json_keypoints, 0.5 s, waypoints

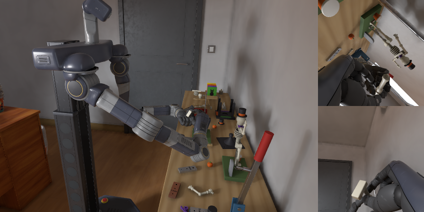R 516 89 225, -35 94 1, 41 14 90, 0, tips 16 36 125, 16 56 126, 7 43 68, -10 41 60, -22 40 55. L 514 132 199, 29 -68 67, -44 52 73, 17, tips 15 -24 124, 15 -69 126, 6 -43 74, -10 -40 66, -21 -38 59. Base. Camera 520 -967 648, -16 92 -35, 98 18 1
{"right": {"points": [557.6, -23.6, 223.9, 511.9, 87.5, 216.0, 520.0, 90.4, 234.1], "thumb": [15.5, 36.1, 124.7], "index": [16.0, 56.1, 125.7], "middle": [6.6, 43.5, 67.7], "ring": [-9.8, 41.0, 60.3], "little": [-21.6, 39.9, 54.6]}, "left": {"points": [478.8, 213.9, 118.2, 505.4, 141.4, 211.9, 521.7, 122.2, 185.2], "thumb": [15.0, -24.4, 124.4], "index": [15.4, -69.1, 125.9], "middle": [6.2, -43.3, 74.0], "ring": [-9.9, -40.0, 65.7], "little": [-21.3, -38.5, 59.2]}, "base": [0.0, 0.0, 0.000]}

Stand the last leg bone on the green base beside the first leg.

{"right": {"points": [557.7, -23.8, 223.9, 512.0, 87.3, 216.0, 520.1, 90.2, 234.1], "thumb": [16.3, 41.5, 123.4], "index": [17.0, 52.1, 124.7], "middle": [6.5, 43.5, 67.8], "ring": [-9.9, 41.0, 60.3], "little": [-21.3, 39.9, 54.7]}, "left": {"points": [484.6, 196.9, 133.5, 511.8, 125.0, 227.5, 527.6, 105.4, 200.6], "thumb": [15.1, -24.3, 124.4], "index": [15.3, -69.2, 125.8], "middle": [6.1, -43.3, 73.7], "little": [-20.7, -38.7, 58.6]}}
